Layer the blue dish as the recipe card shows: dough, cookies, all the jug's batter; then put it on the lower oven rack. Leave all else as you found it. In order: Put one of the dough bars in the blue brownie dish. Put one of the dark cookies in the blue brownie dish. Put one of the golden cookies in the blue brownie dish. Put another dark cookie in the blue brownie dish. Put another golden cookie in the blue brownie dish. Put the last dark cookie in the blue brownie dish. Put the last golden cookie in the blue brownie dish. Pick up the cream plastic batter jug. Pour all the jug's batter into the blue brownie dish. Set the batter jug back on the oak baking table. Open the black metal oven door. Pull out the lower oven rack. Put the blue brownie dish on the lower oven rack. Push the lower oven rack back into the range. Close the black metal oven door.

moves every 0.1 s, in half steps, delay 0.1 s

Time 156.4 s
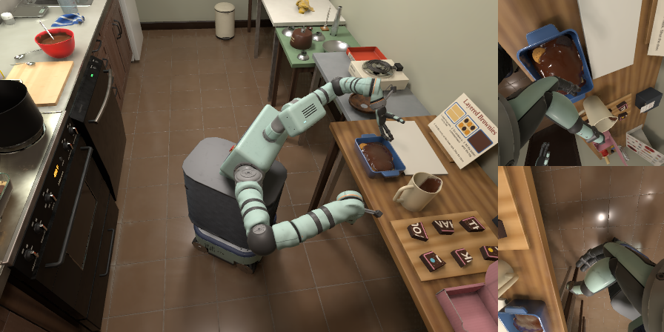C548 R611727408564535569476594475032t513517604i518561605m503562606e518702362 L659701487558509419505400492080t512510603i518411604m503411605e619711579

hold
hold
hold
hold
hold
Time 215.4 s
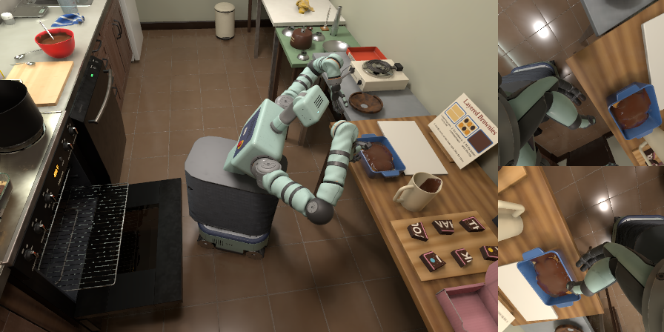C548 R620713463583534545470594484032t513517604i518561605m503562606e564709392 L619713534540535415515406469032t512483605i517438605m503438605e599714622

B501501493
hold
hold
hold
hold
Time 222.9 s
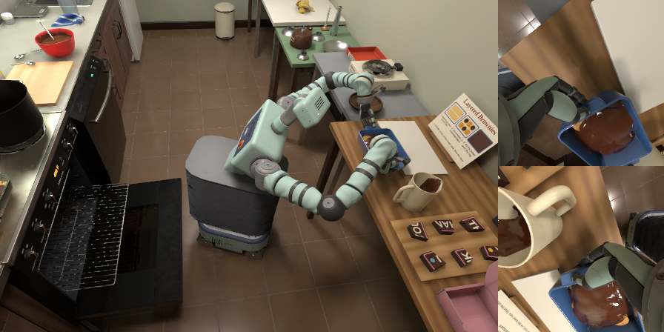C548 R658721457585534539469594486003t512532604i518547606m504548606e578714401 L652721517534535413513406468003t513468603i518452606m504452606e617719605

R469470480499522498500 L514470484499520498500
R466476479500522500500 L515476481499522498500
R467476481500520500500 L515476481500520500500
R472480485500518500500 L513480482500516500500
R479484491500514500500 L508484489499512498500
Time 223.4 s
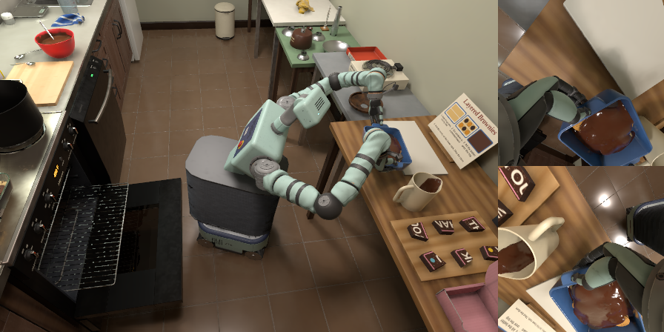C548 R650715451591534522467594492003t512532604i518547606m503548606e574709399 L656715511517535408507406466003t513468603i518453606m504452606e621716597

R486488496500508500500 L502488495499508498500t504471484i498525486
hold
hold
R496494500
hold
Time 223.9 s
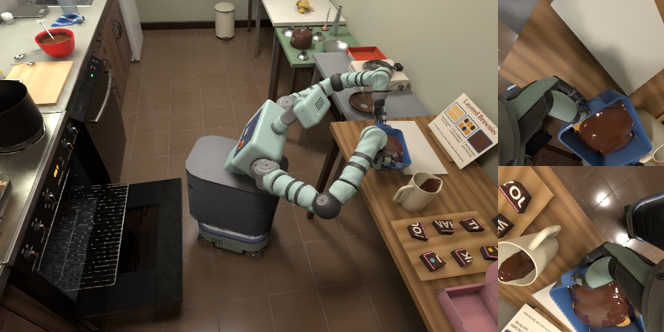C548 R649714450592534517466594494003t512532604i518547606m503548606e573708399 L657714510512534407505406466003t513468603i518453606m504453606e621716596

hold
hold
B500500503
B500499509
B499499516
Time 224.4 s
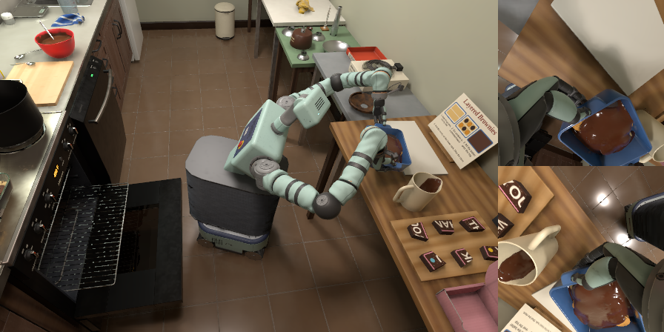C548 R649714451592534518466594494003t512532604i518547606m503548606e574709399 L657714511513535407505406466003t513468603i518453606m504453606e620716597

B498499522
B498498528
L496492505 B498497534
B498497540
B498497546
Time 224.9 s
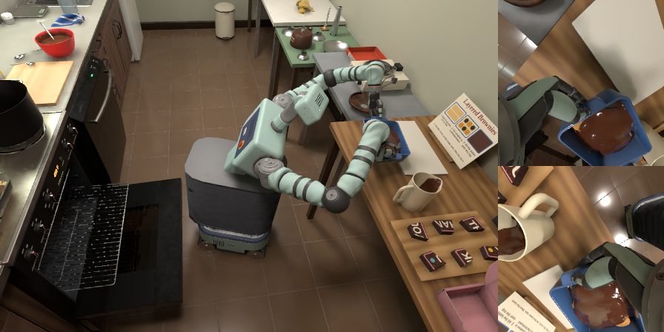C548 R654714466590534528467594490003t512532604i518547606m503548606e587709408 L656714527523534409508406467003t513468603i518453606m504453606e609716610

B498497551
Rt506529484m501483490 B497496556
B497496560
B497495565
B496495569
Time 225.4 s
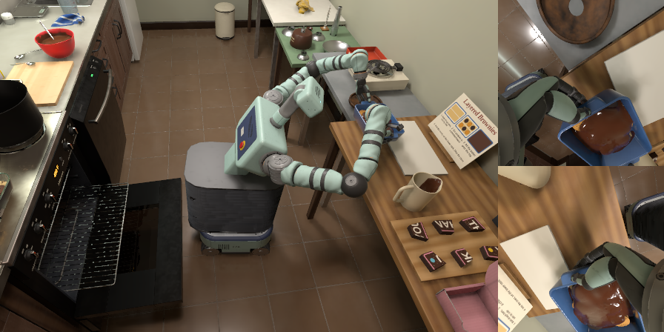C548 R660714499582534546470594483003t512532604i518547606m503548606e607708429 L649714559542534416515406469003t513468603i518453606m504453606e584716630

B496495572
B496495574
B496494577
B496494579
B496494581
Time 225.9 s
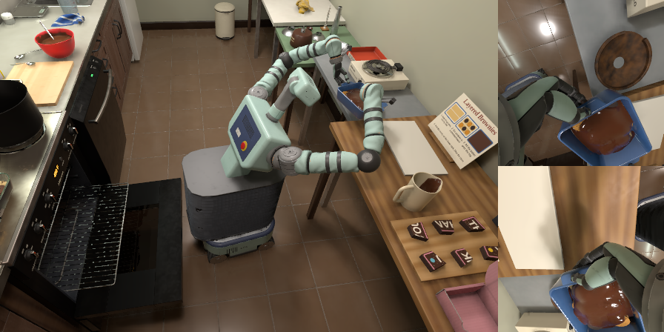C548 R657714544565534568476594475003t513532604i518547606m503548606e626708462 L629714597564534432524406475003t513468603i518453606m504453606e545716647

B496494582
B496494582
B496494582
B496494582
B496495580
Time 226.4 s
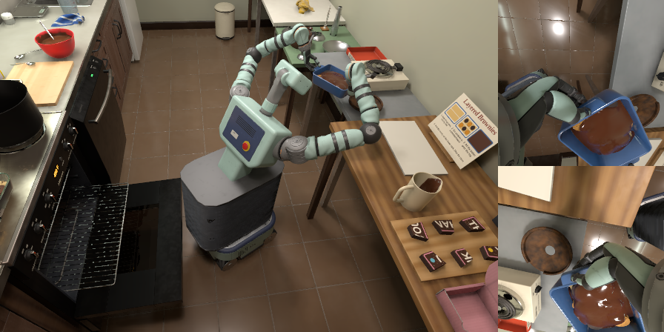C548 R638714589540534585485594469003t513532604i518547606m503548606e635708502 L595714631583534455530406484003t513468603i518453606m504453606e500716652

B496495578
B496494577
B496494574
B497495571
B497495568
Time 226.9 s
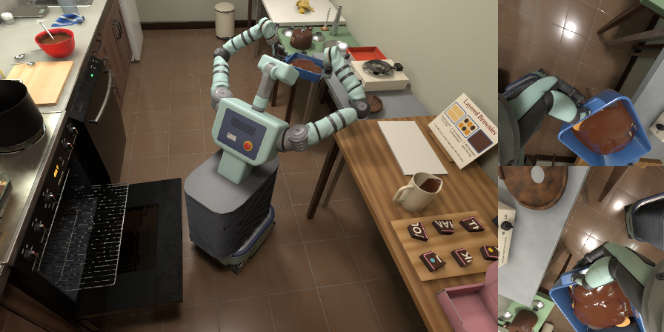C548 R608714625513534593495594466003t513532604i518547606m503548606e632708540 L554714652592534482534406493003t513468603i518453606m504453606e458716644

B497496564
B497496559
B497496555
B497496550
B497497544
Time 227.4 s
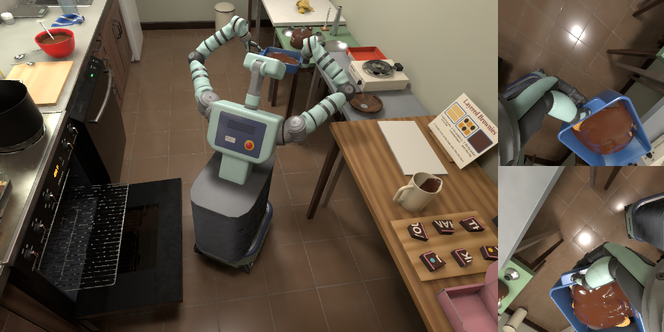C548 R579714645491534594503594466003t513532604i518547606m503548606e622708567 L520714659594534504534406501003t513468603i518453606m504453606e429716630

Rt506529485i498474485 Lt505472485 B498498538
B499498533
B499498527
B499498520
B499499514
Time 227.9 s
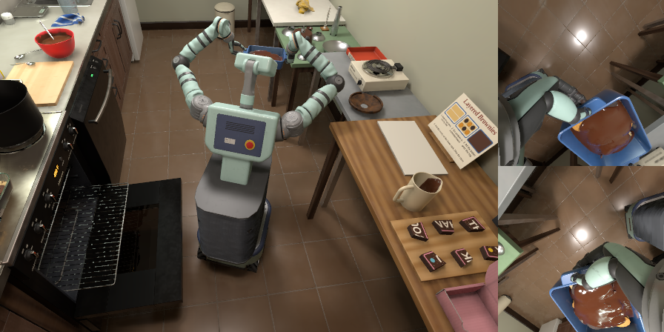C548 R560714654479534592508594466003t512532604i518547606m503547606e614709580 L500714660593534516534406506003t513468604i518453606m504453606e415716620

B499500508
B500500503
B500500505
B499500511
B499501518
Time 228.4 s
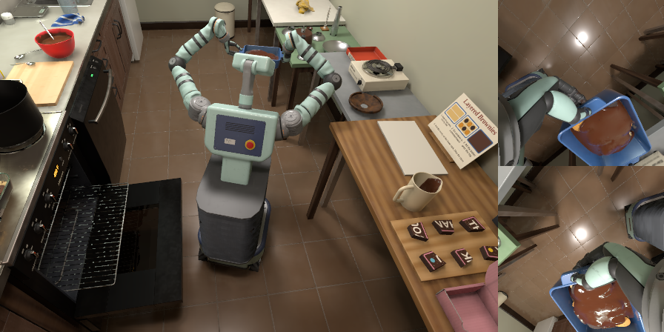C548 R556714655476534591509594467003t512532604i518547606m503547606e611709584 L495714659592535519534406507003t513468604i518453606m504453606e412716617

B498502525
B498502531
B498502537
B497502543
B496503548
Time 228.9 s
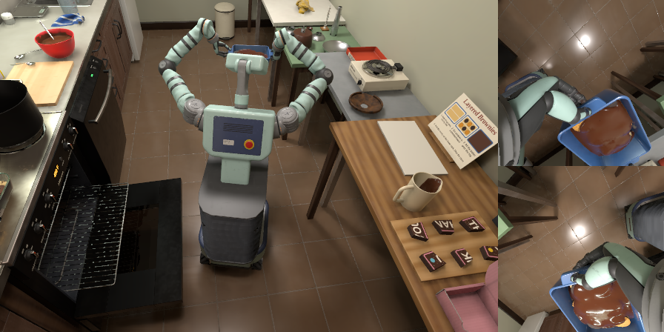C548 R536714660466534587512594468003t513532604i518547606m503547606e598709597 L475714657589534530533406511003t514468604i518453606m504453606e396716604

B496503553
B496504558
B496504563
B496504567
B495504570
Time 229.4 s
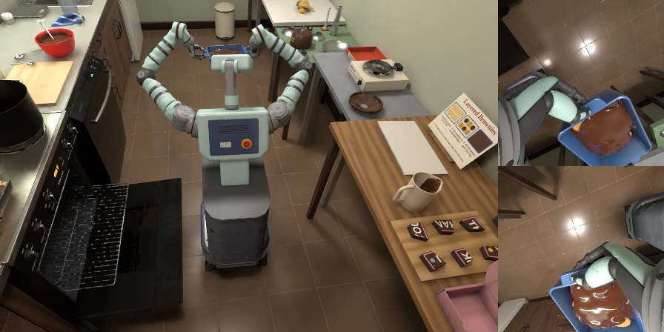C548 R497714663447534578519594472003t513532604i518547606m503547606e571709616 L439714646580534549529406518003t514468604i518453606m504453606e373716576

B495504573
B495504576
B495504579
B494505581
B494505581
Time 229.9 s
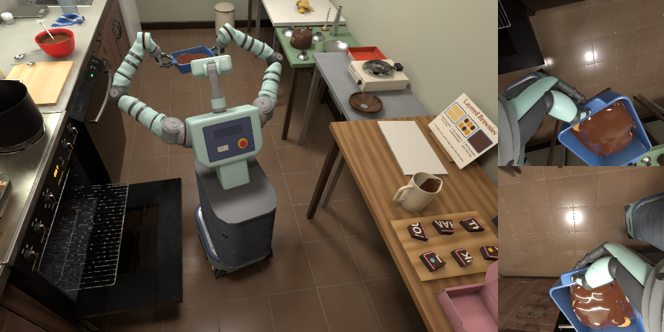C548 R447714653427534559527594479003t513532604i518547606m503547606e531708630 L396714620562534570523406526003t514468604i518453606m504453606e353716532

B494505581
B494504582
B495504582
B495505581
B494505580
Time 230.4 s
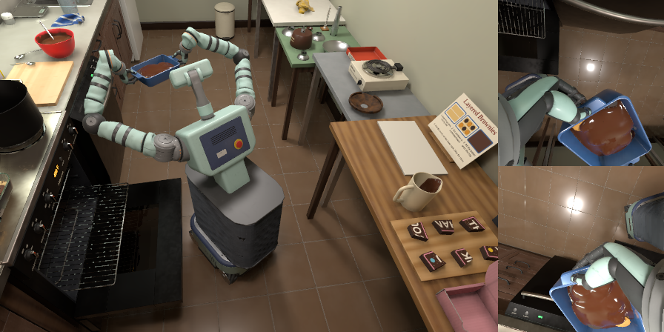C548 R399714627412534532532594488003t513532604i518547606m503547606e486708631 L361714579537534586514406532003t514468604i518453606m504453606e348716483

Lt503472486 B494504577
B495504574
B495504572
B495504569
B496504565
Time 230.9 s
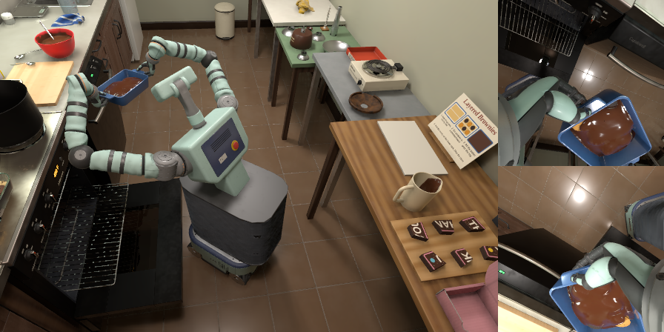C548 R364714590406534506534594498003t513532604i518547606m503547606e447709620 L341714534510534593504406534003t513468604i518453606m504453606e357716438

B496503561
B496503556
B497503551
B497503546
B497502540
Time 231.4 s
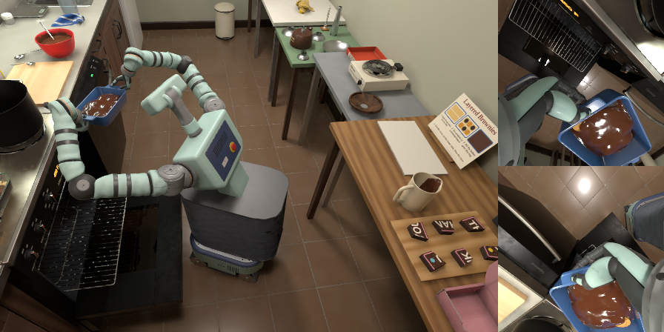C548 R346714556407534485534594506003t513532604i518547606m503547606e421708605 L336714497490534593496406534003t513468604i517453606m504453606e371716408

Rt506528485m501483489 B498502534
B498502528
B498501522
B499501516
B500501509
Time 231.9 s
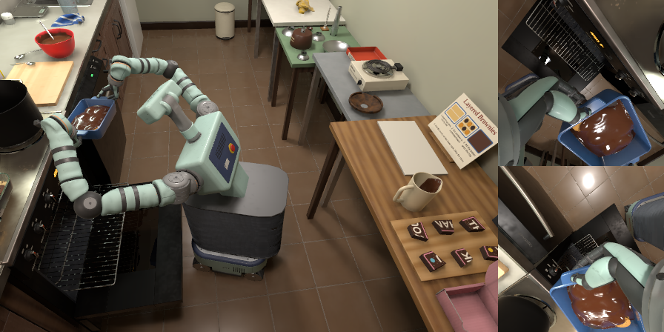C548 R339714538410534474533594510003t513532604i518547605m504547606e410708595 L336714477479534592492406533003t513468604i517453606m504453606e380716395

hold
hold
hold
hold
hold
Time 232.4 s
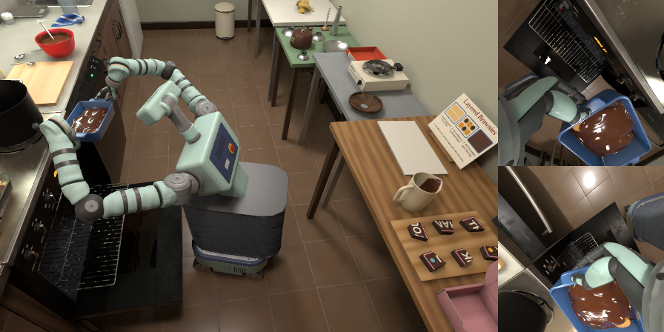C548 R339714536410534473533594510003t513532604i518547605m504547606e409709595 L336714476478534591492406533003t513468604i517453606m504453606e381716394

hold
hold
hold
hold
hold
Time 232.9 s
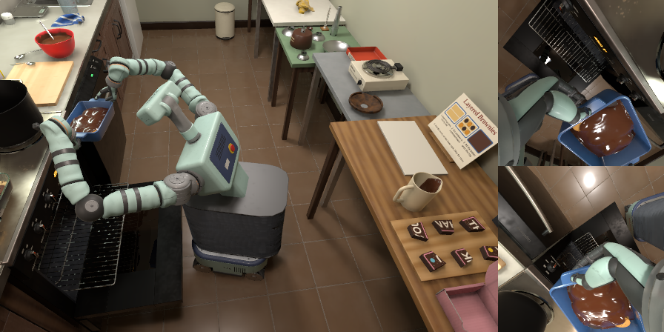C548 R339714536410534473533594510003t513532604i518547605m504547606e409709595 L336714476478534591492406533003t513468604i517453606m504453606e380716394

hold
hold
hold
hold
hold
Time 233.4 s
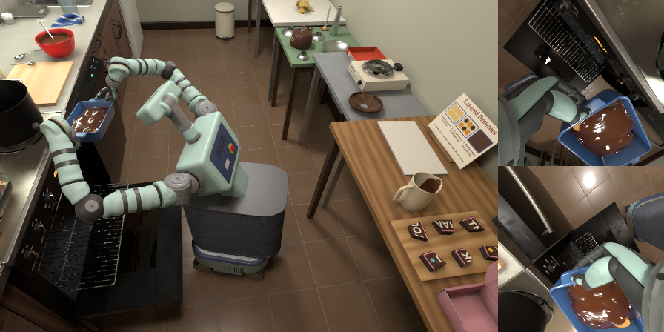C548 R339714536410534473533594510003t513532604i518547605m504547606e409709595 L336714476478534591492406533003t513468604i517453606m504453606e380716394

hold
hold
hold
R511504492 L511504492
R518518483 L520518483500498500500
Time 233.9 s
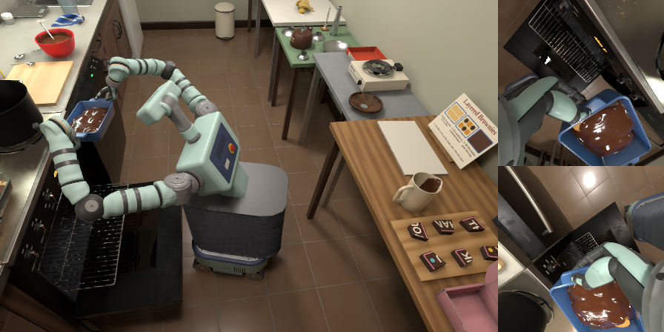C548 R339714536410534473533594510003t513532604i518547605m504547606e409709595 L336714476478534591492406533003t513468604i517453606m504453606e381717393

R525538471500498500500 L529538469
R530554462500496500500 L538556460500498500500
R528566458500496500500 L537568455500496500500
R523572458500496500500 L531572456500496500500
R517578459500496500500 L524578456
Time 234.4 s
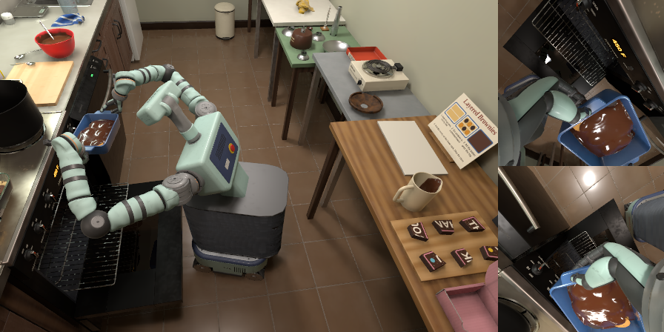C548 R345730527410534471532594511003t513532604i518547605m504547606e405717595 L344730466475534591491406533003t513468604i517453606m504453606e391726378

R511582460499496498500 L519582458498498501500
R508582460499496498500 L517582459498496501500
R506582460500496500500 L514582459499496498500
R507580462500496500500 L514582459499496498500
R507580462500496500500 L515582460498496501500
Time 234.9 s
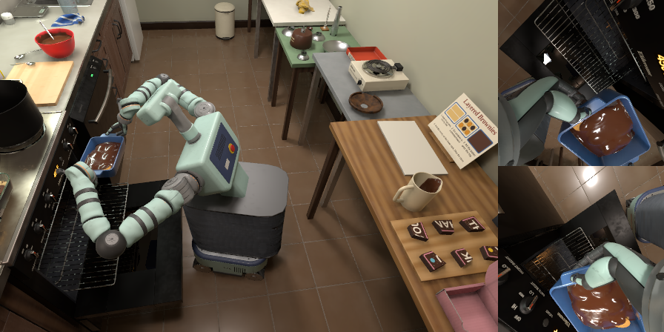C548 R346755515412534468532594512003t513532604i518547605m504547606e398730591 L348755455472534590490406532003t513468604i517453606m504453606e406729366

R504582461498496501500 L513580461498496501500
R503582462500496500500 L509580461
R494580463500494500500 L502580461500496500500
R487578462 L495578460
R479578461499496498500 L486578460498496501500
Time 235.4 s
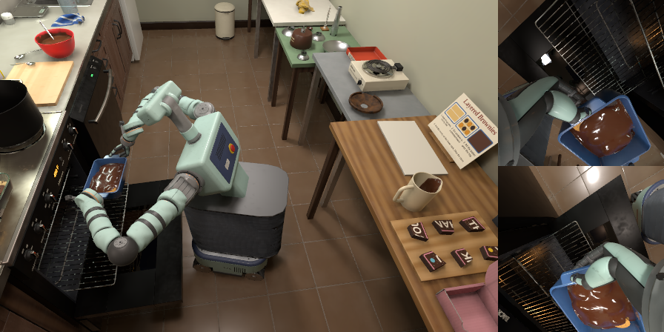C548 R344780504413534465531594513003t513532604i518547605m504547605e393745582 L348780443469533589489406531003t513468604i517453606m504453606e413729362

R475578461499496498500 L482578462498496501500
R471576463498496501500 L480576463498496501500
R467574463499496503500 L476574463498496501500
R463572465500496500500 L470572464498496501500e478558509
R459572465500496500500 L465572464500494500500e477560512
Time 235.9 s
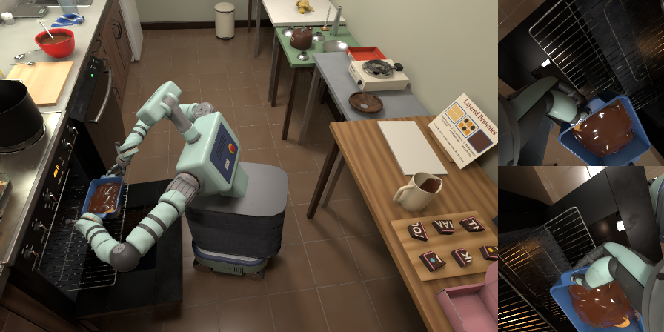C548 R335804492414534461531594514003t513532604i518547605m504547605e391760570 L341803432466534588488406532003t514468604i517453606m504453606e411741362

R456570464498496501500 L463570465e476562515
R455570467500496500500e496538437 L464570467498496501500
R461566473e498524436 L467566472498496501500
R466560479499498503500e504526439 L473562478498496501500t502473485i498526485
R477554487498498501500 L479556486
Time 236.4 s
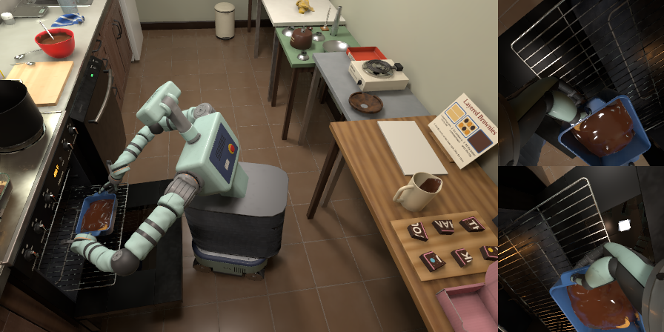C548 R323826483416534459531594516003t513531604i518547605m504547605e391770553 L331825423463534587487406531003t514468604i517453606m504453606e407756366

R486550496 L486550494
R491540500 L493540499
R496532502 L496530502
R502520504 L499520503500498500500
R505510504 L501512502
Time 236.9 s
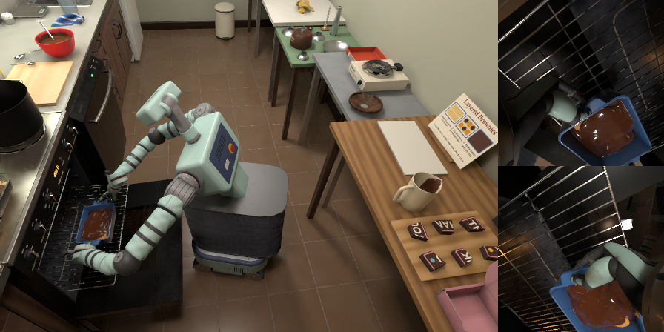C548 R319840481416534458531594515003t513532604i518547605m504547605e394777546 L328840421462534586486406531002t514468603i518453606m504453606e404766371

R504504503 L503504501
R501504502t503522490i499480489m500487493e499500485 L503504501t501479490i498519490m500512493
R501500502500500500500t501508497i499493497m500496498e498498488 Lt501492497i499506497m500504498
R503500501t501501500i500501500m501501500 Lt501499500i500498500m501499500
Rt502500500i501503501m502502501 L502498504t501499500i500497501m501498501
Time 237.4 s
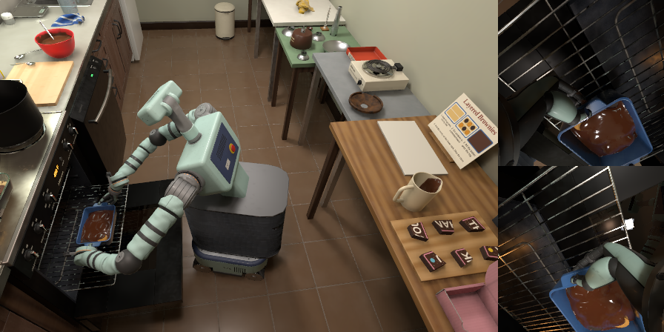C548 R319842481416533458530594515005t511529604i517546605m502546605e394777544 L328842421462534586487406531005t513471604i518454605m503454606e404768372

Ri501503500m500503500 Lt501500499i500497500m500497500
Rt501500499i500503500m501503500 Lt500500499i500497500m500497500
Rt500497500i500506500m501506500 Lt500504500i500494500m501493500
Rt500492500i500510500m501510500 Lt500509500i500491500m500490499
Rt500491500i500508500m500508500 Lt500510500
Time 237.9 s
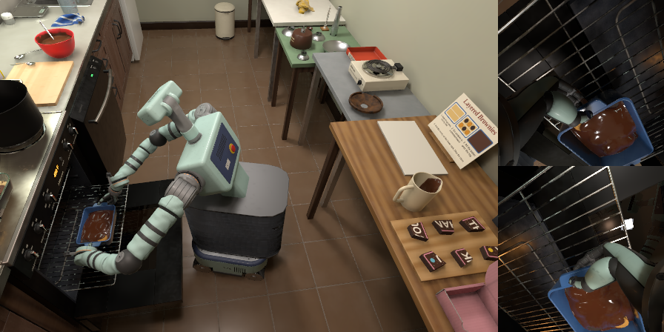C548 R319842481416534458530594515015t513525604i518552605m504552606e394777544 L328842421462534586486406531015t513475604i518448605m504448606e404768372

Lt500507500
Rt500499500 Lt500501500
Lt500498500
Rt500502500
hold
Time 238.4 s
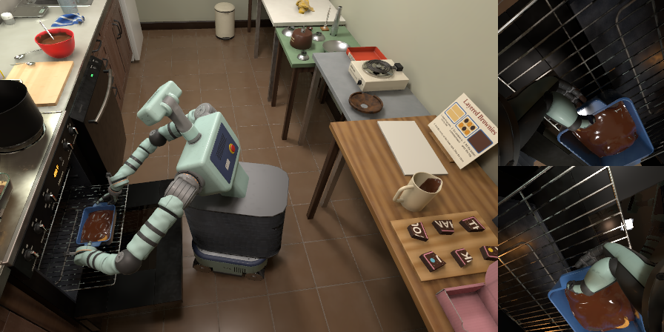C548 R319842481416534458530594515027t513519605i518559605m504559606e394777544 L328842421462534586486406531027t513481604i518442605m503441605e404768372

hold
hold
hold
R503492501 L503494501
L503492501
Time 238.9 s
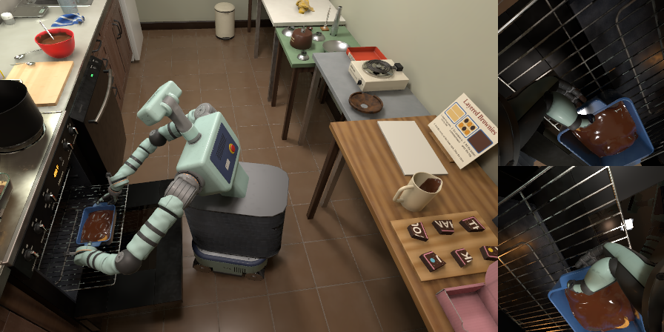C548 R319842481416534458530594515026t513520604i518559605m504559606e394777544 L328842421462534586486406531026t513480604i518442605m503441605e404768372

hold
hold
hold
R507496510 L504496495
R514494518 L509494486
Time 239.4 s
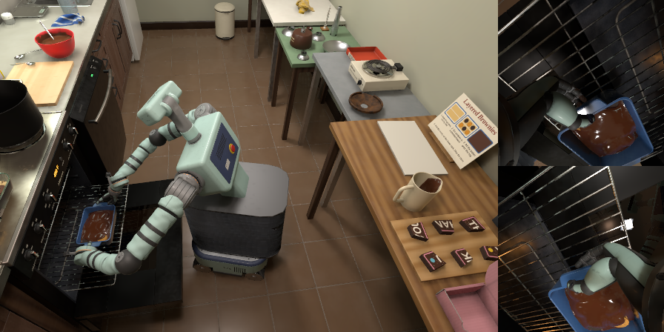C548 R319842481416534458530594515026t513520604i518559605m504559606e394777545 L328842421462534586486406531026t513480604i518442605m503441605e404767371

R519492528 L517490477
R524486537 L526486473
R527470542 L536472474
R527452542 L546458480504498503500t500499500i500502500m500502500
R525438543 L548446488510490506500t500497500i500504500m500504500
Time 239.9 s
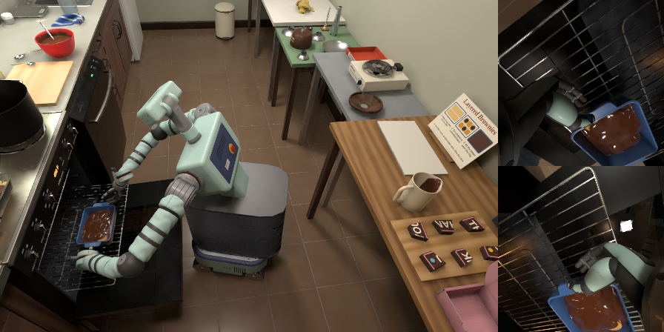C548 R325838490416534458530594515026t513520604i518559605m504559606e394774561 L334838414461534586486406531026t513480604i518442605m503441605e412760364

R524428546501498497500 L547438495516484509500i500504500m500504500
R530426557503498494500 L546440501524476515500t500497500i500504500m500504500
R535428570505498493500 L543450504529468516500i500504500m500504500
R538430580506496490500 L540464506529460516500t499497500i500504500m500504500
R541432587505494488500e524432580 L540478506527456513500i500505500m500505500
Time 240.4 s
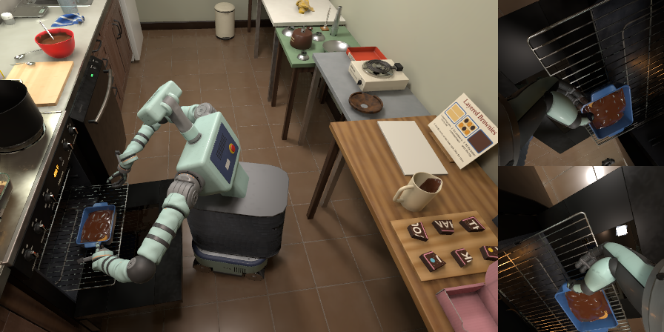C548 R333819506418539458534592518026t513520604i518559605m504559606e396760582 L346823414440512579493401509017t513477604i518448605m503447605e427750356

R543434590503494489500 L537490505523456508500t500497500i500505500m500505500
R542434591503494489500 L535500506517456507500t500497501i500505500m500505500
R542436591502492490500 L533508507514458504500i500505500m500505500
R542434591499492494500 L531516506511458499500t500496500i500505500m500505500
R543434590498492496500 L531526506505458497500t500494500i500504500m500505500
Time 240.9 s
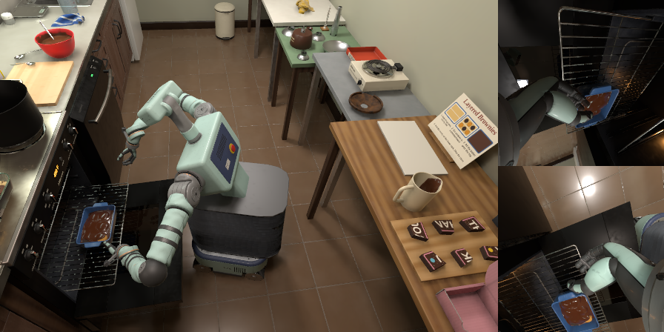C548 R345802531425547454541588523026t513520604i518559605m504559606e411743604 L354823414412496548500400490006t513473605i518455606m503454605e433753355

R543434590496492497500 L531534506502458495500t500494500
R542436591496492500500 L532544505497456490500t500495500
R542436593495490503500 L532556505493456488500t500495500
R544436592495490503500 L533570507491458487500t500495498i499504498m500502499
R542436591496492505500 L529578507488462486500t502485494i499511496m500505498
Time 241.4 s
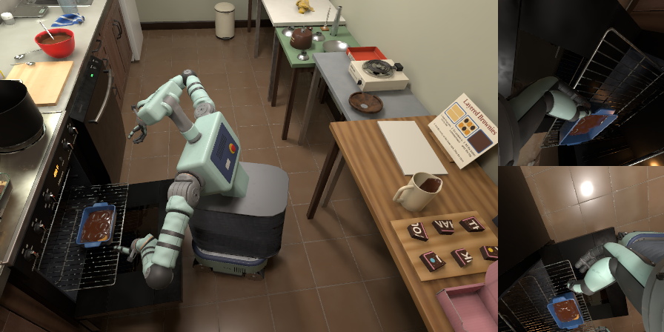C548 R358785557429546447539589523026t513520604i518559605m504559606e438728618 L363837415400504508496401491000t513466605i518457606m503458605e436774361

R542436591496492509500 L521574505488470486500t502481492i498513494m501506497
R542436588495490512500 L511562503489478488500t501491496i499507497m500502498
R540440585497492511500 L498540501494486492500t501499500i498500500m500499500
R536448576497494511500 L487520498498494496500
R527462556498494508500 L486508496499498498500
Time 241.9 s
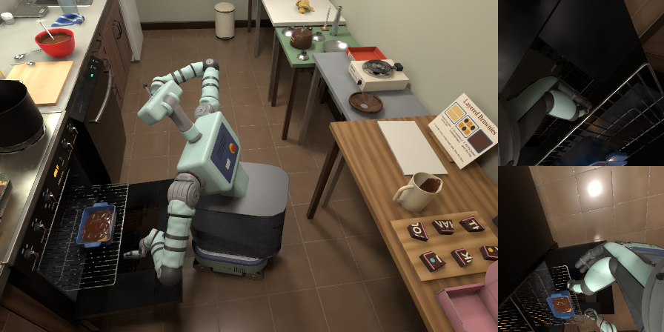C548 R369769581429537440530593523026t513520604i518559605m504559606e465714618 L366854415402513485487401498000t512464604i519459605m503459605e438789370

R518474534498496505500e528496497 L489500497t501498499
R508484516
R505492504501498502500
hold
Li500502499
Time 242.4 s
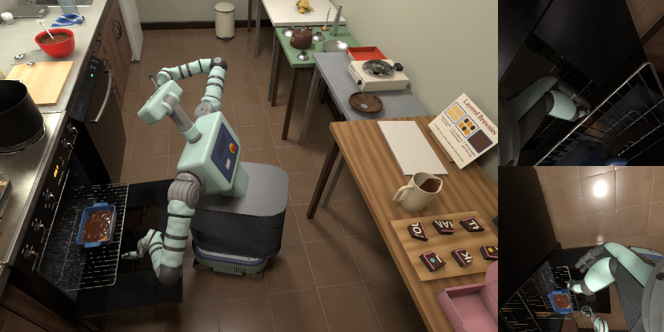C548 R372764588430534437525594522026t513520604i518559605m504559606e470713617 L364855415402514485486401498000t512464604i518458605m503459605e437789371

hold
Lt501498499
R499500498 L500498500
L499500498
R501498497 Lm500501500
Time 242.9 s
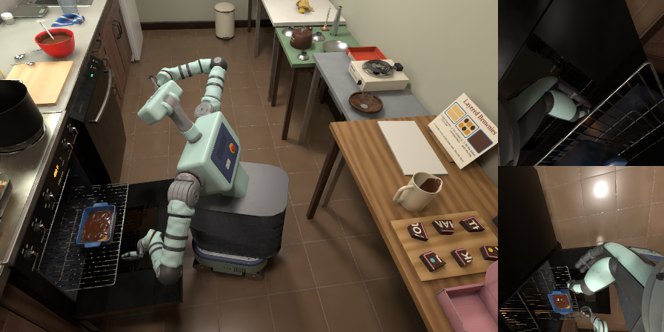C548 R372765587430534437525594523026t513520604i518559605m504559606e470713617 L363855415402514485486401498000t512464603i519458605m503459605e437789371

Lt500499500
hold
hold
L497498499
L490498498
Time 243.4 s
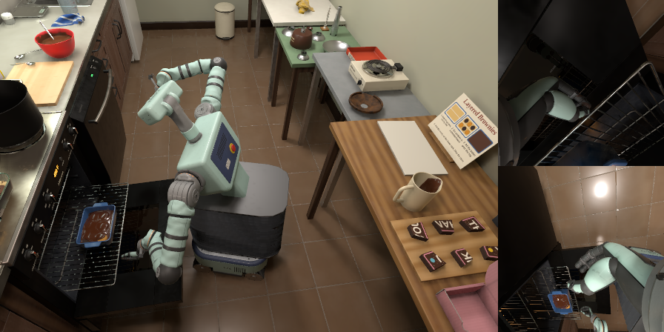C548 R372765587430534437525594523026t513520604i518559605m504559606e470713617 L363855414402514485486401498000t511465604i519458605m503459605e436789371

L482500496
L474500493
L467500493
L455498492t501495498i500504499m500501500
L445498491i499504499
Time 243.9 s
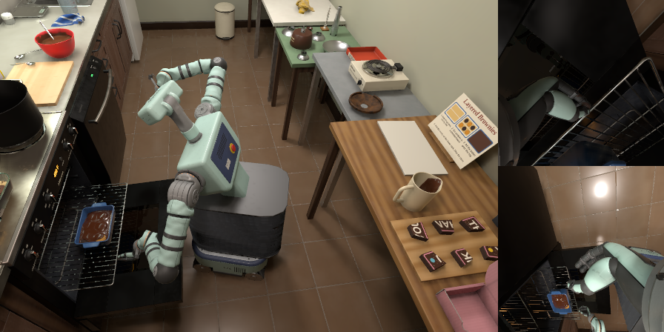C548 R372765587430534437525594523026t513520604i518559605m504559606e470713617 L356856413402514485486401498000t511465604i519458605m503460604e431789372

L435498489i499506498m500502500
L424498488
L418496487t502494499i499505498
L416496486i499503499m501500500
L416496486i499504498m501501499
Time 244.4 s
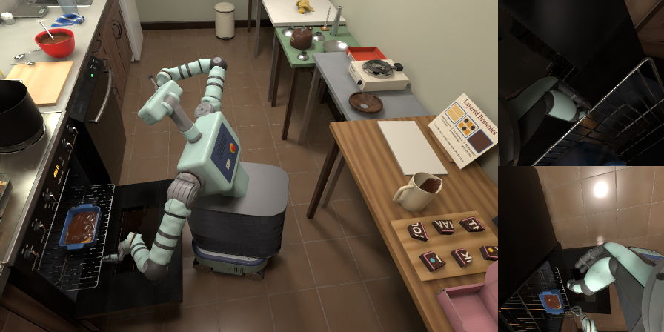C548 R372765587430534438525594523026t513520604i518559605m504559606e470713617 L337856410402514485486401498000t511465604i519461605m503461604e419788376

L416496486
L418496487m500502499
L418498487t502493498i498505498
L421498488t502492497i498506498m500503499
L426496489t502491496i498507497
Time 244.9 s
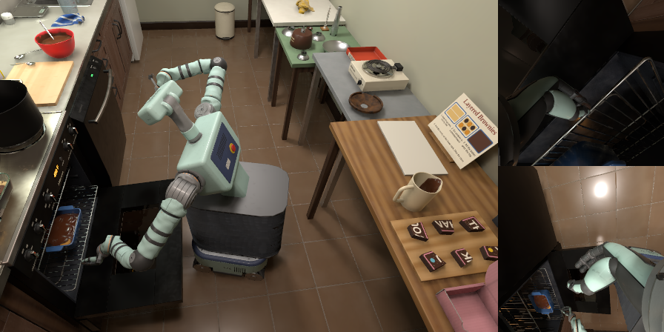C548 R372765587430534438525594523026t513520604i518559605m504559606e470713617 L314856407402513485487401498000t512465604i518460605m504460605e404787385

L436496491t502489496i499508497m500503499
L451496492t502488496i499508497m500503499
L465496494t503490497i500505498m500501499
L478496496t503491497i500504498
L487496498t503490496i500507497m500503499
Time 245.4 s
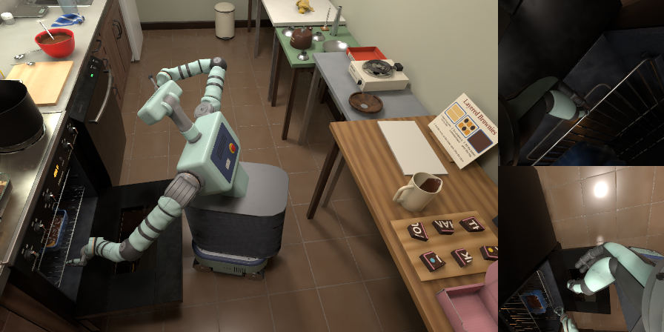C548 R372765587430534438525594523026t513520604i518559605m504559606e470713617 L299856405402514485487401498000t511465604i517460605m503461605e395786393

Lt502494498i500505498m500502500
hold
hold
Li499504498m500500499
Lt502493497
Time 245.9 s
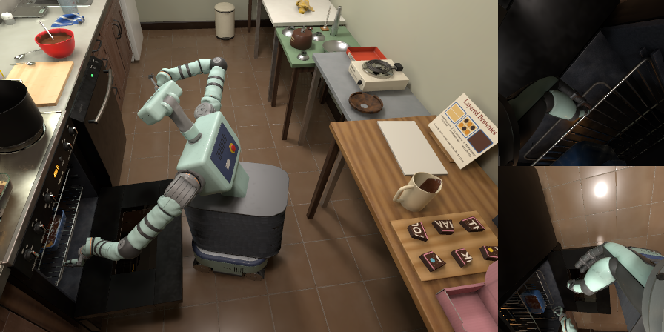C548 R372765587430534437525594523026t513520604i518559605m504559606e470713617 L298856404402514485486401498000t511465604i518460605m503461605e395785394

Lt502492497i499505498
Lt502494498m500502500
hold
L507498501
L517494502
